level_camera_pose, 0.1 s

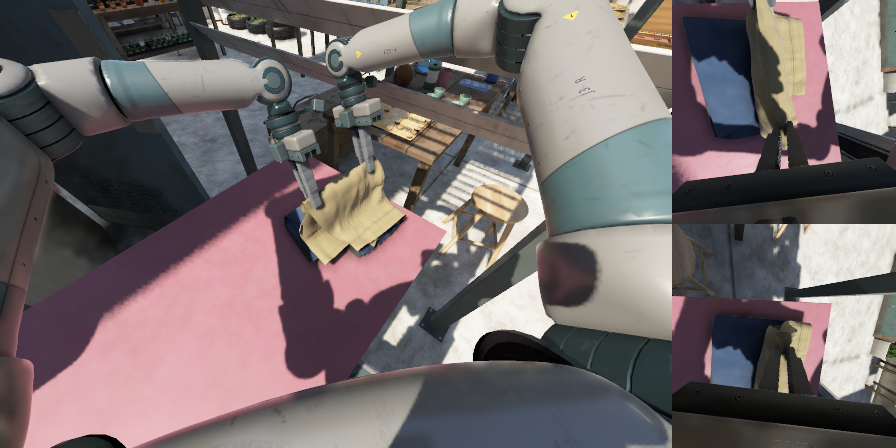R 90 405 520, 27 92 -30, 62 -40 -67, 12. L -54 406 384, 27 91 -30, 62 -40 -67, 10. Base. Head -12 52. Camera 575, 0 79 61, 100 0 0
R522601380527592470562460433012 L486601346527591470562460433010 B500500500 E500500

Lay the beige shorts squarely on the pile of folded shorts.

R521604382526592471562461433008 L485604348527592470562460432006
